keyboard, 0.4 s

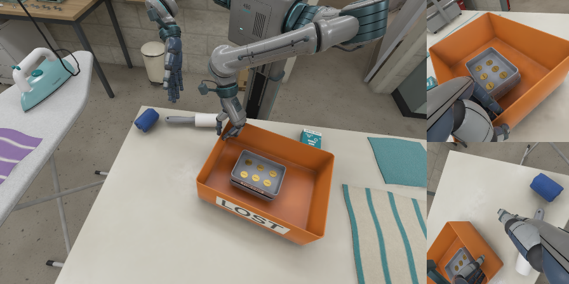R -57 394 509, 75 30 -59, -51 83 -23, 27, tips 55 104 74, 26 141 92, 4 150 97, -18 142 92, -40 120 81. L 43 527 404, -34 94 -7, -78 -24 58, 7, tips 15 -36 122, 21 -58 122, 4 -57 123, -13 -58 119, -28 -59 108. Camera 629, 2 82 58, 100 -2 0

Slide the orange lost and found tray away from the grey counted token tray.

R> x1 L> a1 s9 q1 x6 thumb 0 -6 -1 index 0 -3 1 middle 0 3 0 ring 0 3 0 little 0 4 0
